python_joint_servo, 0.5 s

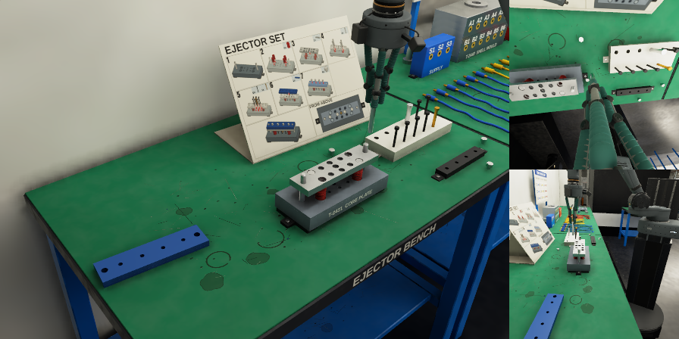R joints 45 18 25 93 -21 73 -61, 344 -445 189, 0 0 -100, -36 -93 1, 15. Torso joints 761. Base. Camera 790 575 722, -13 -82 -56, -99 16 0
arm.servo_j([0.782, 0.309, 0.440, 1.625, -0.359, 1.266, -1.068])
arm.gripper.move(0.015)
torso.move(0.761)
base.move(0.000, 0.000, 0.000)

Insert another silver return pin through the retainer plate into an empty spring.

arm.servo_j([0.581, 0.251, 0.373, 1.653, -0.375, 1.313, -0.834])
arm.gripper.move(0.008)
